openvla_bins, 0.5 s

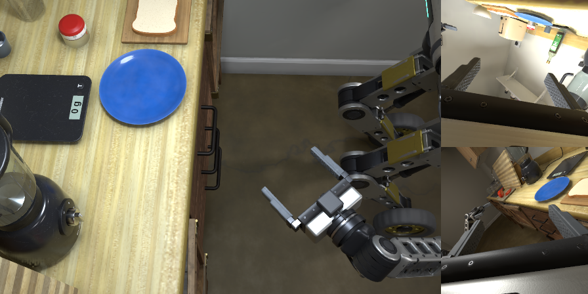R 145 -469 1199, -52 81 -27, -74 -27 62, 110. L 132 49 1023, -62 -66 42, -77 60 -20, 110. Camera 1241, -5 -42 -91

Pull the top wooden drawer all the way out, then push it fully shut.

128 127 125 128 128 128 255 128 127 125 128 128 128 255
